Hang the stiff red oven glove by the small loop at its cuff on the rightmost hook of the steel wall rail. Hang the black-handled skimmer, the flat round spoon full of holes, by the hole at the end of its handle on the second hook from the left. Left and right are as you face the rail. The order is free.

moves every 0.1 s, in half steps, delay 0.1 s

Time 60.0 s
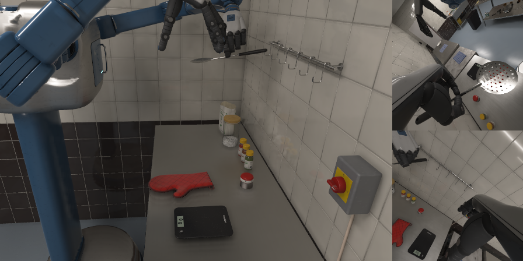C525 R496529467500600500599500511136t521485675i530648677m506649678r482650673l460647646e409532389 L538558576514599505515493599000t525445655i527423656m509436589r486439580l469440572e462514677

hold
L497496503
hold
hold
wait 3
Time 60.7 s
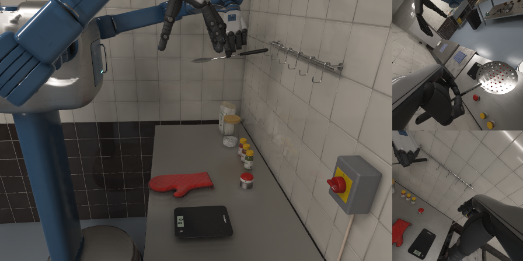C525 R496529467500600500599500511136t521485675i530648677m506649678r482650673l460647646e409532389 L539557576514599505515493599000t525445655i527423656m509436589r486439580l469440572e462513677

L495496504
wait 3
L500498504500498500500
L504498505502498499500
L509500507504498498500
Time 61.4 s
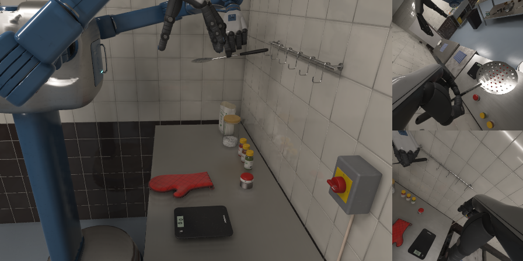C525 R496529467500600500599500511136t521485675i530648677m506649678r482650673l460647646e409532389 L539557576514599506514492599000t525445655i527423656m509436589r486439580l469440572e462513677

L514500507506498498500
L517502510506496498500
L519502510505496496500
L516502508505496496500
